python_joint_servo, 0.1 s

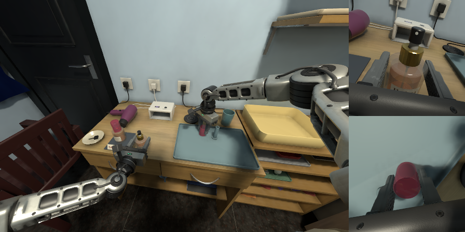R joints 100 44 -124 78 -76 66 104, 517 -309 787, 0 0 -100, 97 25 0, 36. L joints 57 31 -101 100 -47 -53 -67, 525 9 807, 89 -45 -5, -45 -89 0, 55. Torso joints 325. Base. Head -17 36. Camera 123 -26 1213, 77 -24 -59, -29 -96 0
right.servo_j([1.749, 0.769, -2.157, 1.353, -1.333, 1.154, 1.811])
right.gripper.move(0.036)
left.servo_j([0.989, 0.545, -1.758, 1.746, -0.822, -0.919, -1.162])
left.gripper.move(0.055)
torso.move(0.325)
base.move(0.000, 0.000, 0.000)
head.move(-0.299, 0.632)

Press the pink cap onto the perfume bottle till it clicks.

right.servo_j([1.783, 0.777, -2.147, 1.364, -1.324, 1.191, 1.811])
right.gripper.move(0.000)
left.servo_j([0.987, 0.544, -1.762, 1.740, -0.815, -0.915, -1.161])
left.gripper.move(0.045)
